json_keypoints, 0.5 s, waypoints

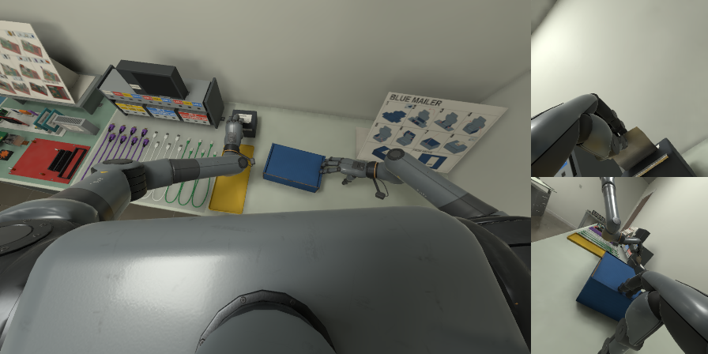R 366 -305 871, 10 27 -96, 47 84 29, 96, tips 17 -11 123, 29 104 124, 6 105 125, -18 104 121. L 620 82 930, 88 -10 -47, -47 6 -88, 0, tips 16 -40 123, 24 -52 124, 6 -53 124, -13 -48 120. Base. Head -3 69. Camera 103 -2 1569, 36 -2 -93, -5 -100 0
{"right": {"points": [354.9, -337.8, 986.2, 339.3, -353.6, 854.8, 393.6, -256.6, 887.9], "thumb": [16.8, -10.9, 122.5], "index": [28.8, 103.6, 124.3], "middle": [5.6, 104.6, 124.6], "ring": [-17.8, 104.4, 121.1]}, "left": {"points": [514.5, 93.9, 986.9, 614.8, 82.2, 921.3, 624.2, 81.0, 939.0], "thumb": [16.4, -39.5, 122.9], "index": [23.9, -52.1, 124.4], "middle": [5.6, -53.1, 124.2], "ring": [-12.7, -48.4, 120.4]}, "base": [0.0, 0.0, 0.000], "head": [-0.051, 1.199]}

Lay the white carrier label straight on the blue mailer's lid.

{"right": {"points": [355.9, -336.9, 978.0, 339.3, -351.2, 849.1, 388.9, -263.6, 874.9], "thumb": [16.9, -10.9, 122.7], "index": [28.9, 101.1, 125.2], "middle": [5.6, 94.7, 127.3], "ring": [-17.8, 104.2, 121.2]}, "left": {"points": [544.4, 89.7, 1027.7, 644.7, 78.0, 962.1, 654.1, 76.7, 979.7], "thumb": [17.6, -47.4, 120.7], "index": [23.2, -46.6, 122.5], "middle": [5.6, -51.7, 123.2], "ring": [-12.8, -48.3, 120.4]}}
